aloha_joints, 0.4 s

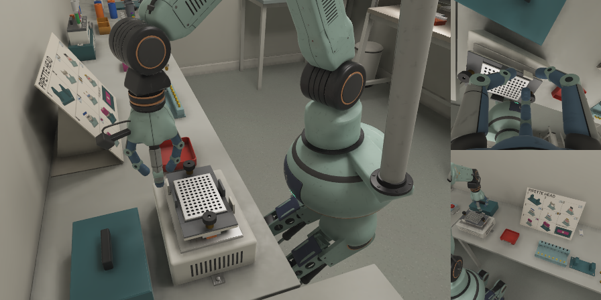R joints -26 11 102 -6 57 114, 401 195 165, 1 0 -100, 8 -100 0, 38, tips 0 -27 146, 23 13 146, -23 14 146. Torso joints 192. Base. Camera 351 721 587, -13 -80 -59, -99 16 0
[-0.459, 0.193, 1.788, -0.102, 0.989, 1.998, 0.27, 0.000, -0.027, 0.146, 0.023, 0.013, 0.146, -0.023, 0.014, 0.146, 0.192, 0.000, 0.000, 0.000]

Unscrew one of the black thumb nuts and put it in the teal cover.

[-0.413, 0.058, 1.971, -0.095, 0.942, 2.614, 0.27, 0.000, -0.027, 0.147, 0.024, 0.013, 0.146, -0.023, 0.013, 0.146, 0.192, 0.000, 0.000, 0.000]
